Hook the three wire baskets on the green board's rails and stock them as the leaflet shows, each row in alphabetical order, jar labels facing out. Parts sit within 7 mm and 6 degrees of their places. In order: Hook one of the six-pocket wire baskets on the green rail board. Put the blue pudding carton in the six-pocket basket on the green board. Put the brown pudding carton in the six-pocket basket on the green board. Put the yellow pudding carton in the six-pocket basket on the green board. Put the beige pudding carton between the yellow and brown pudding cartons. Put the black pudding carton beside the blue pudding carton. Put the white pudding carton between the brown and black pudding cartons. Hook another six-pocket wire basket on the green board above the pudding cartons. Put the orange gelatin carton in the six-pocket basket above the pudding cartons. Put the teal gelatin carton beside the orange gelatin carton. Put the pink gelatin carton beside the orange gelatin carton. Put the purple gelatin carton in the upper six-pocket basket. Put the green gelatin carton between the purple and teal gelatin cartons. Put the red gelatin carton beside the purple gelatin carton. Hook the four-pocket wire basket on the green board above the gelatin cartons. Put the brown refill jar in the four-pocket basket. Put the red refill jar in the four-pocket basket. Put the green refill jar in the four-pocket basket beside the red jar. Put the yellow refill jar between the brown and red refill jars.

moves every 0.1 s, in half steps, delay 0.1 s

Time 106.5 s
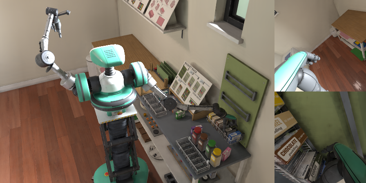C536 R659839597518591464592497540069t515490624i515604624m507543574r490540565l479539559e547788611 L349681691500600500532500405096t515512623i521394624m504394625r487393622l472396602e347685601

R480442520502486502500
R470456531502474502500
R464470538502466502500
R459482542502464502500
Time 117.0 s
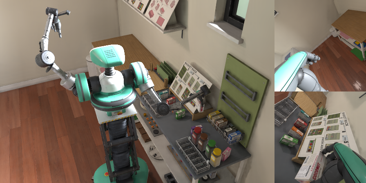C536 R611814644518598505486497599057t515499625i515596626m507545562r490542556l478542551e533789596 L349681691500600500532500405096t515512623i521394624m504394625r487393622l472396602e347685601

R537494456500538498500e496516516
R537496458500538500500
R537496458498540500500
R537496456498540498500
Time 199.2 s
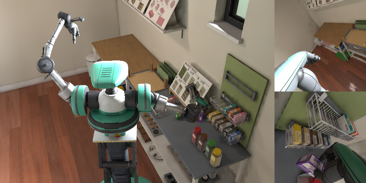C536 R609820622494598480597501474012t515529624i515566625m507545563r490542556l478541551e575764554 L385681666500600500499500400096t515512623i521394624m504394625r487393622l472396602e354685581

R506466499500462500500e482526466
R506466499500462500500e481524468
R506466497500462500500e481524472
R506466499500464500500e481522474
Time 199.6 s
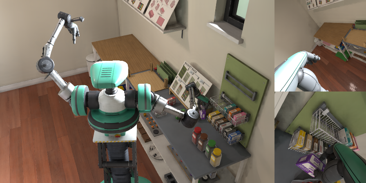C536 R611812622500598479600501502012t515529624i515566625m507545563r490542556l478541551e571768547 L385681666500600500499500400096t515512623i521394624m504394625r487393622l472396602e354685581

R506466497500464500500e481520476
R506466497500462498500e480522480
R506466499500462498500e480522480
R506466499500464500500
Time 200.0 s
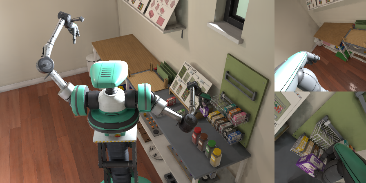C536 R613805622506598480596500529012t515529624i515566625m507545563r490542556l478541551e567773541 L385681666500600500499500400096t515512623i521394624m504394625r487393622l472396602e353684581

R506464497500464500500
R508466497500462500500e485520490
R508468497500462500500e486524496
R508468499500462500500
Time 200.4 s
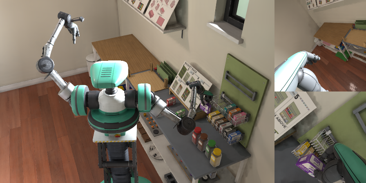C536 R614798621511598483584500555012t515529624i515566625m507545563r490542556l478541551e564776538 L385681666500600500499500400096t515512623i521394624m504394625r487393622l472396602e353684581

R508466497500464500500
R510464499500464500500
R510466499500462500500
R510466499502462500500
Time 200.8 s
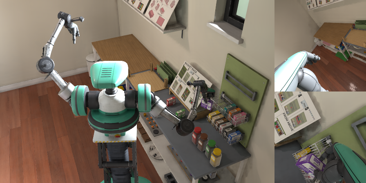C536 R616791621515598486566500575012t515529624i515566625m507545563r490542556l478541551e563777538 L385681666500600500499500400096t515512623i521394624m504394625r487393622l472396602e354685581

R512466497502464500500
R512466499500464500500
R512468499500462500500
R514470500500462500500
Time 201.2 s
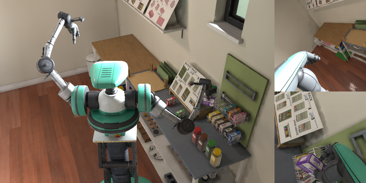C536 R619784621519598492542499591012t515529624i515566625m507545563r490542556l478541551e564776539 L385681666500600500499500400096t515512623i521394624m504394625r487393622l472396602e354685581

R516470500500462500500
R518470502500464500500
R520470502500464500500e518474516
R522472502500462500500
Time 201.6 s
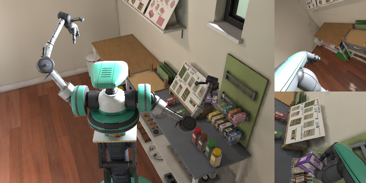C536 R623778621520598498515499599012t515529624i515566625m507545563r490542556l478541551e567773543 L385681666500600500499500400096t515512623i521394624m504394625r487393622l472396602e354685581

R524476505500462498500
R526480505500464498500
R527486507500464500500
R529490509500462500500
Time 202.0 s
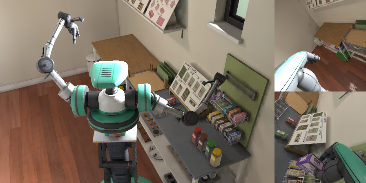C536 R628773622521598504487499599012t515529624i515566625m507545563r490542556l478541551e572767548 L385681666500600500499500400096t515512623i521394624m504394625r487393622l472396602e354685581

R535498512500466500500
R543510515500474500500
R544518517500484500500
R540522517
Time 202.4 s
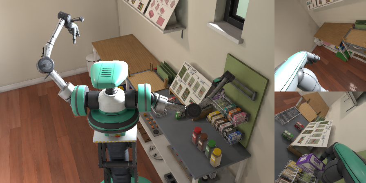C536 R635772625518598509464498593012t515529624i515566625m507545563r490542556l478541551e576759557 L385681666500600500499500400096t515512623i521394624m504394625r487393622l472396602e354685581

R529518511500498498500
hold
R502500500
hold
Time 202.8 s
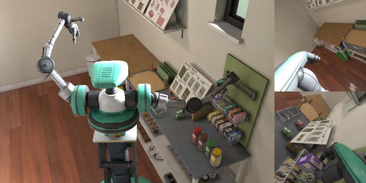C536 R642776628518598510460498592012t515529624i515566625m507545563r490542556l478541551e578754562 L385681666500600500499500400096t515512623i521394624m504394625r487393622l472396602e354685581

hold
R510508503
R519520508
R519532510
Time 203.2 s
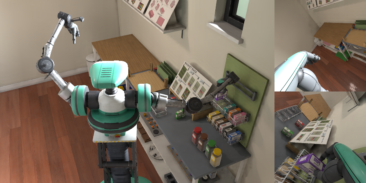C536 R642777628519598510461498592012t515529624i515566625m507545563r490542556l478541551e578754563 L385681666500600500499500400096t515512623i521394624m504394625r487393622l472396602e354685581

R515540506498500498500
R508548503
R502550500
R500546498
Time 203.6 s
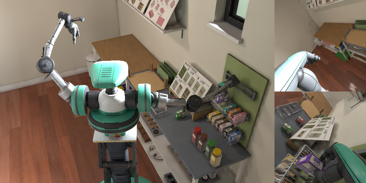C536 R646785630519598509460500592012t515529624i515566625m507545563r490542556l478541551e578753565 L385681666500600500499500400096t515512623i521394624m504394625r487393622l472396602e354685581

R500538498e499504490
R498532500e501502492
R498522500
R500510500
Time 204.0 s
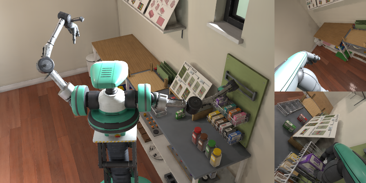C536 R646794629519598509460500592012t515529624i515566625m507545563r490542556l478541551e578755563 L385681666500600500499500400096t515512623i521394624m504394625r487393622l472396602e354685581

hold
hold
hold
Rt500509498i501492498
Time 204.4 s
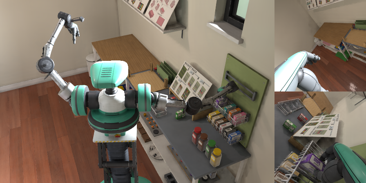C536 R646796629519598509460499592012t515529624i515566625m507545563r490542556l478541551e578756563 L385681666500600500499500400096t515512623i521394624m504394625r487393622l472396602e353684581

Rt501500500i500499500
Rt500499500i500501500
Rt500499500i500501500
Rt500498500i500502500
Rt500498500i500502500
Rt500491500i500508500m500499504r500500503l500499502
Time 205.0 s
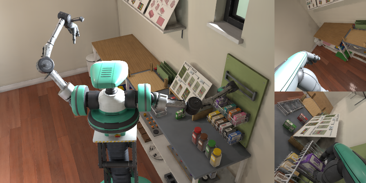C536 R646796629519598509460499592016t515526624i515568625m507545563r490542556l478541551e578756563 L385681666500600500499500400096t515512623i521394624m504394625r487393622l472396602e353684581

Rt500492500i500507500m500499506r500499504l501498505
Rm499500506r500498507l500499504
Rm499500506
Rm500499505r500499504l500500502
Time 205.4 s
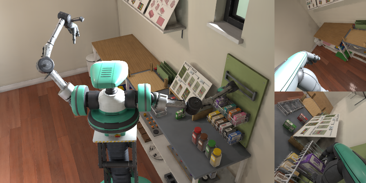C536 R646796629519598509460499592027t515518624i515576625m506544569r490540562l478540555e578756563 L385681666500600500499500400096t515512623i521394624m504394625r487393622l472396602e353684581

Rm500499504
R498492500m500500502r500500502l501500502
R498478502
R498464500l500500502
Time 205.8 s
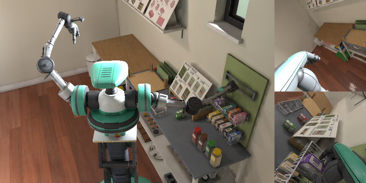C536 R645795629519598509461499592027t515518624i515576625m506543574r490540565l478540558e578756563 L385681666500600500499500400096t515512623i521394624m504394625r487393622l472396602e353684581

R494454499r500500501l500500501
R481456494500500502500
R463468486500504502500l501499501
R450482480500510502500
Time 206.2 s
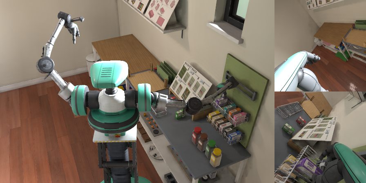C536 R643786629519598509461499592027t515518624i515576625m506544574r490540566l478540559e578755562 L385681666500600500499500400096t515512623i521394624m504394625r487393622l472396602e353684581

R444494482500518502500
R442508496500524504500
R441526509499528506500e475536453
R454528515499522506500
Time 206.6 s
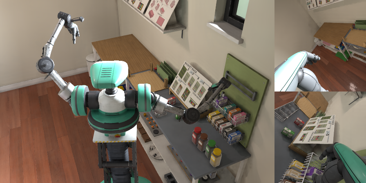C536 R631786626518598506475499597027t515518624i515576625m506544574r490540566l479539560e573766551 L385681665500600500499500400096t515512623i521394624m504394625r487393622l472396602e354684581

R477514509
hold
hold
hold
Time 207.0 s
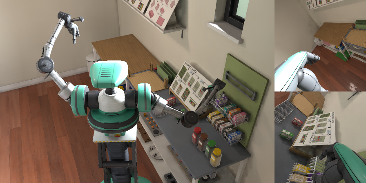C536 R626789628517598504482499598027t515518624i515576625m506544574r490540566l479539560e571769546 L385681666500600500499500400096t515512623i521394624m504394625r487393622l472396602e353684581

hold
R481520512498512502500t500497500i500503500
R461540526498526502500t500492500i500508500
R452554535498532504500t500487500i500513500
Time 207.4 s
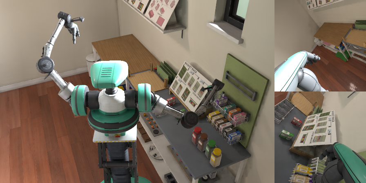C536 R623792629516599502488500599030t515516624i515578625m506544574r490540566l479539560e570769546 L385681666500600500499500400096t515512623i521394624m504394625r487393622l472396602e353684581

R451558541500534504500t500484500i500516500
R451560545502536504500t500482500i500514501
R452560547504536504500t500485499i500514499e496506496
R455560545503536506500
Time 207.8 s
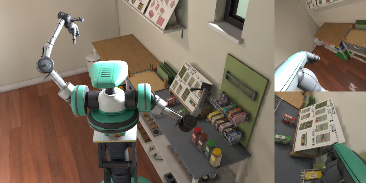C536 R613804638513599498514501599060t515495625i515597626m506544574r490540566l479539560e567773543 L385681666500600500499500400096t515512623i521394624m504394625r487393622l472396602e353684581

R455560545501536506500
R452558547504536504500
R452560547504536504500
R453560545504536504500
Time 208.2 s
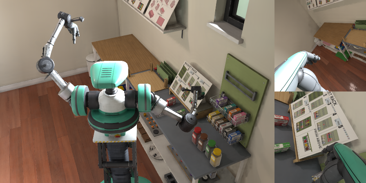C536 R603818648508600496539500592069t515490624i515604624m506544574r490540566l479539560e568774545 L385681666500600500499500400096t515512623i521394624m504394625r487393622l472396602e354685581

R453560545504536504500
R455560545504536504500
R455560545506536505500
R453560545506536505500
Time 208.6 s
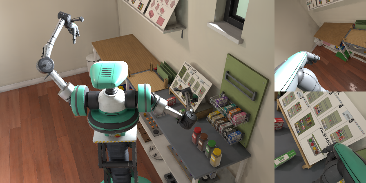C536 R593831658504600496562501578069t515490624i515604624m506544574r490540566l479539560e569776553 L385681666500600500499500400096t515512623i521394624m504394625r487393622l472396602e354685581

R453562545506536505500
R455560543504534504500
R457556540504532504500
R462546532504524502500
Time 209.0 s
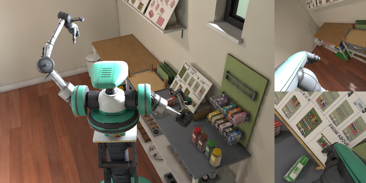C536 R583844667500600498580501559069t515490624i515604624m506544574r490540566l479539560e567783566 L385681666500600500499500400096t515512623i521394624m504394625r487393622l472396602e354685581

R469536525502514500500
R482520514
hold
R500500498502500500500
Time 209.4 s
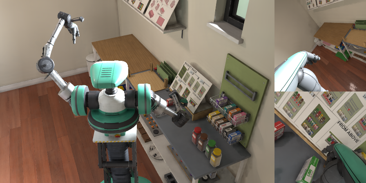C536 R578850672500600499586500552069t515490624i515604624m506544574r490540566l479539560e562791573 L385681666500600500499500400096t515512623i521394624m504394625r487393622l472396602e354685581

R500500498
hold
R500502500
R500514500
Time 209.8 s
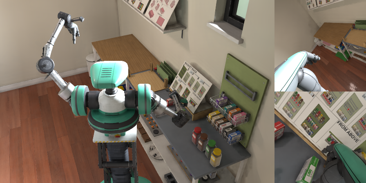C536 R578850672500600500586500552069t515490624i515604624m506544574r490540566l479539560e562791573 L385681666500600500499500400096t515512623i521394624m504394625r487393622l472396602e354685581

R498528500
R498536500
R500536500
R500532500
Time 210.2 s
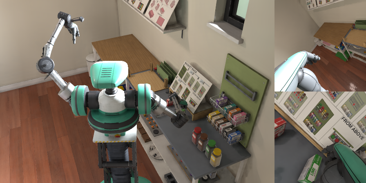C536 R578856672500600500586500552069t515490624i515604624m506544574r490540566l479539560e560793573 L385681666500600500499500400096t515512623i521394624m504394625r487393622l472396602e354685581

R500524500
R500512500
hold
hold
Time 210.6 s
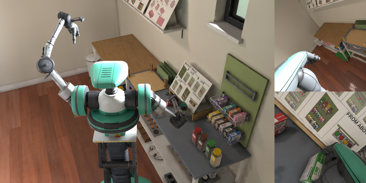C536 R578860672500600500586500552069t515490624i515604624m506544574r490540566l479539560e558795574 L385681666500600500499500400096t515512623i521394624m504394625r487393622l472396602e354685581

Rt500505501i500495501
R500500500t500507501i500492501
Ri500493501
Rt500504500i500495500
Rt500503500i500501500
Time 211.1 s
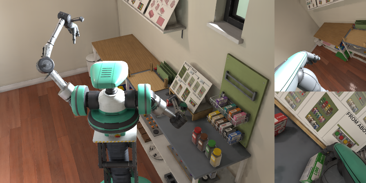C536 R578860672500600500586500552058t515497625i515595625m506544574r490540566l479539560e558795574 L385681666500600500499500400096t515512623i521394624m504394625r487393622l472396602e354685581

Rt500499500i501500500
Rt500506501i501493501m500500499r500501499l500500499
Rt500513501i501485501m500500497r500500497l500500497
Rt500518501i500481501l501500497
Rm500500497r500500497l501501497
R500496500t501518501i501482501m500500497r500500497l501501497
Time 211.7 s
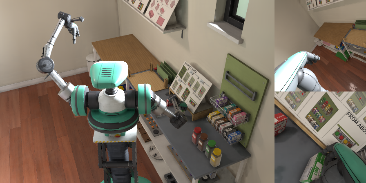C536 R578860672500600500586500552054t515499625i515593626m506544571r490540564l479539557e558795574 L385681666500600500499500400096t515512623i521394624m504394625r487393622l472396602e354685581

R500482498m500500497r500500497
R503462494500502500500m500500497r500500497l500500498e517482492
R510442481
R518430466500502498500m500500497r500501497l500500498
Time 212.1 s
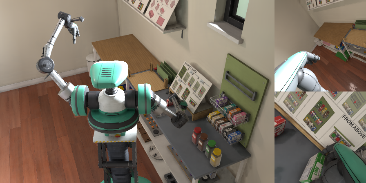C536 R578855671500600500586500551054t515499625i516593626m506544567r490540560l479540554e560793573 L385681666500600500499500400096t515512623i521394624m504394625r487393622l472396602e354685581

R526424451500502498500
R529420439500504498500m500500497r500501498l500501498
R531418435
R532420433500502498500
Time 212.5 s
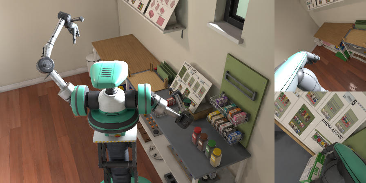C536 R584839660501600501587498549054t515499625i516593626m506544564r490541557l478540552e566784563 L385681666500600500499500400096t515512623i521394624m504394625r487393622l472396602e354685581

R534422431500504498500m500501499r500501499l500501499
R534422431
R534420431498504498500
R534422429498504498500r499502499e478496445
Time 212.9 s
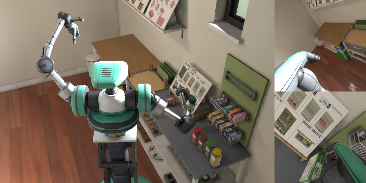C536 R591822646502600502588497548055t515499625i516593626m506545563r490542556l478542551e566781548 L385681666500600500499500400096t515512623i521394624m504394625r487393622l472396602e354685581

R534422429500504498500e477496449
R534422431500504498500
R538422432500504498500
R542422434500504498500
